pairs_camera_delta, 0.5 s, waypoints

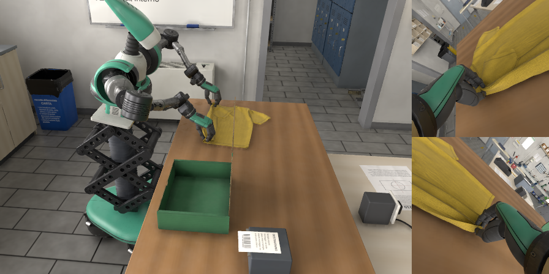R -1 0 1564, 7 87 49, 99 -2 -12, 5, tips 15 38 124, 21 58 125, 4 58 125, -12 58 122, -28 59 109. L 41 -182 1888, 9 87 48, -99 3 12, 5, tips 15 -38 123, 21 -58 125, 4 -58 125, -13 -58 121, -28 -59 109. Base. Camera 1597, 1 -87 -49

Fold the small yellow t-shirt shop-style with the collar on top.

R: position x=+0 y=-2 z=-1 grip=+16 thumb thumb_x=+0 thumb_y=-9 thumb_z=+0 index index_x=+0 index_y=+7 index_z=+0 middle middle_x=+0 middle_y=+6 middle_z=+0 ring ring_x=+0 ring_y=+7 ring_z=+0 little little_x=+0 little_y=+8 little_z=+0 | L: position x=+0 y=-2 z=-1 grip=+19 thumb thumb_x=+0 thumb_y=+9 thumb_z=+1 index index_x=+0 index_y=-8 index_z=+0 middle middle_x=+0 middle_y=-7 middle_z=+1 ring ring_x=+0 ring_y=-8 ring_z=+0 little little_x=+0 little_y=-9 little_z=+0 | base forward=+0 left=+0 turn_left=+0.0
